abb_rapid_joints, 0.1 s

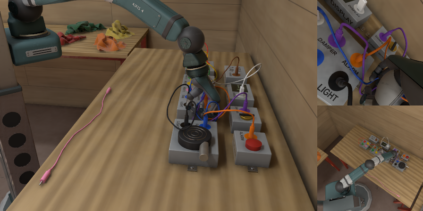R joints 67 68 50 45 -20, 336 -634 38, -31 20 -93, 61 -71 -36, 7, tips 17 31 107, 18 62 108, 6 43 72. Torso joints 681. Base. Camera -237 -1177 481, 54 70 -46, 79 -61 0
MoveAbsJ [66.7,67.9,50.4,44.9,-20.2], vmax, fine, tool0;
g_MoveTo 6.6;
Set_thumb [17.5,31.2,106.7];
Set_index [18.0,62.4,107.5];
Set_middle [6.0,43.3,71.6];
Set_torso [681.3];
Set_base [0.0,0.0,0.0];

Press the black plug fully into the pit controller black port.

g_MoveTo 10.6;
Set_thumb [17.3,28.5,106.9];
Set_index [17.4,65.1,107.6];
Set_middle [5.9,43.3,74.4];
Set_base [-0.2,0.0,0.0];
